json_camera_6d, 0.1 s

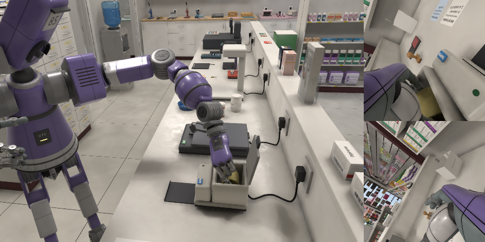R -364 33 592, 91 -8 40, 37 60 -71, 96, tips 15 -12 123, 21 106 124, 4 106 125, -13 107 122. L 153 181 852, 46 81 35, 16 -46 87, 35, tips 16 -11 124, 15 -78 125, 6 -45 63, -11 -42 56. Camera 649, -4 -89 -46
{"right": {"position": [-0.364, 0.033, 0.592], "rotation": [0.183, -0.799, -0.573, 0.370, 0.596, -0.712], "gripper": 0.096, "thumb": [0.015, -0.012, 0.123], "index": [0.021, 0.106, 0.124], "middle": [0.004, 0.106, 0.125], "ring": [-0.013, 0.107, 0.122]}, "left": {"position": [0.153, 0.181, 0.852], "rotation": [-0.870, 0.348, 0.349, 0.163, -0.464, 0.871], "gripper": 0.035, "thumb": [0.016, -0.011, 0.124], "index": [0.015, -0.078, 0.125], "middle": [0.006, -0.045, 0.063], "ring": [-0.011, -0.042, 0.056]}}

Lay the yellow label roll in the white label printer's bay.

{"right": {"position": [-0.364, 0.033, 0.592], "rotation": [0.182, -0.799, -0.573, 0.370, 0.596, -0.712], "gripper": 0.096, "thumb": [0.015, -0.012, 0.123], "index": [0.021, 0.106, 0.124], "middle": [0.004, 0.106, 0.125], "ring": [-0.013, 0.107, 0.122]}, "left": {"position": [0.153, 0.189, 0.858], "rotation": [-0.871, 0.351, 0.345, 0.160, -0.461, 0.873], "gripper": 0.020, "thumb": [0.016, -0.017, 0.124], "index": [0.015, -0.073, 0.125], "middle": [0.006, -0.045, 0.063], "ring": [-0.011, -0.043, 0.056]}}
